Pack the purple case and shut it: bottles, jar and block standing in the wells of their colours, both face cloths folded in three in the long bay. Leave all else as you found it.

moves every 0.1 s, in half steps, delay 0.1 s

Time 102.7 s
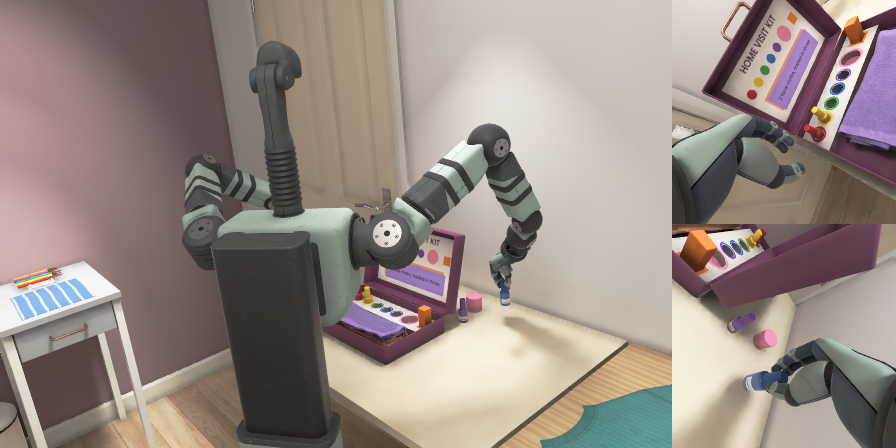C518 R590669600517598506468499595009t513528604i520551606m505549605r492536547e572561552 L478664657500600501403500475025t513479604i520442605m505442605r491466556e401575625

R396466455501496502500e461448477
R401470462501480502500e465458484
R413476474499470503500e473472494
R426482487499464503500
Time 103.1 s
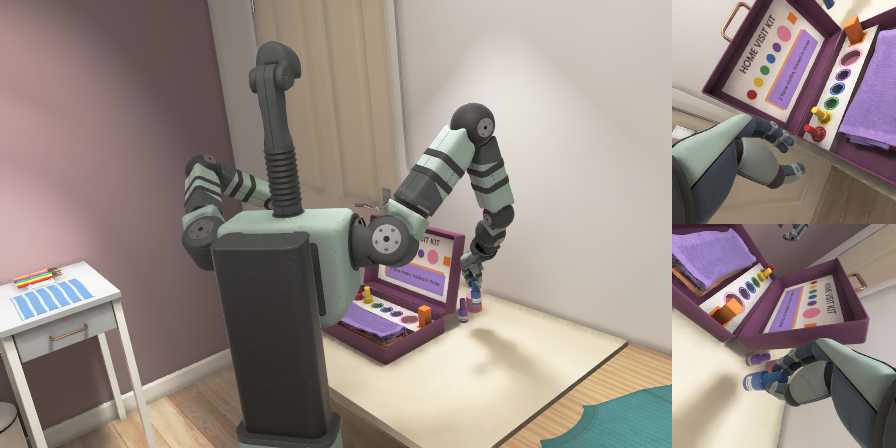C518 R572663593516598508461499592009t513528604i520551606m505549605r492536547e566552548 L478664658500600501403500475025t513479604i520442605m505442605r491466556e401575625

R437486500501464502500
R444492508500464500500
R448496520500464500500
R449498530501468502500
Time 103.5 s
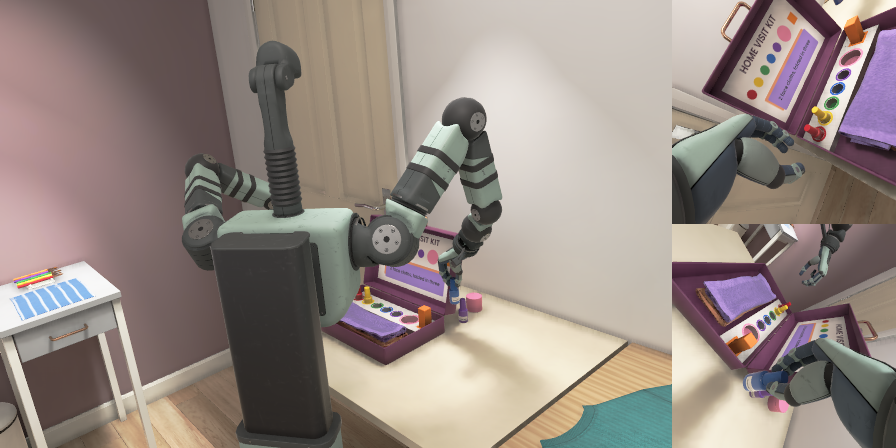C518 R559661594513599511438499578009t513528604i520551606m505549605r492536547e562549550 L478664658500600501403500475025t513479604i520442605m505442605r491466556e401575625

R447502543501472502500
R444506555501476502500
R445508563500486500500
R445512569500498500500
